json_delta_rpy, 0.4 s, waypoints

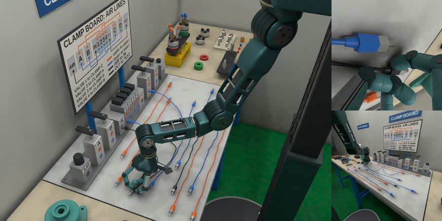R 412 325 -2, 14 56 -82, 20 79 58, 23, tips 0 29 103, 14 8 137, -13 8 135. Base. Camera 29 923 973, 31 -71 -64, -92 -40 0

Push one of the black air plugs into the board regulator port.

{"arm": {"position": {"x": 6.7, "y": 1.6, "z": 24.8}, "rotation": {"roll": 0.8, "pitch": 1.6, "yaw": -5.6}, "grip": 0.05, "thumb": {"thumb_x": 0.0, "thumb_y": -0.3, "thumb_z": -0.2}, "index": {"index_x": -10.0, "index_y": -6.0, "index_z": -6.1}, "middle": {"middle_x": 8.1, "middle_y": -4.4, "middle_z": -5.4}}, "base": {"forward": -0.1, "left": 0.0, "turn_left": 0.0}}
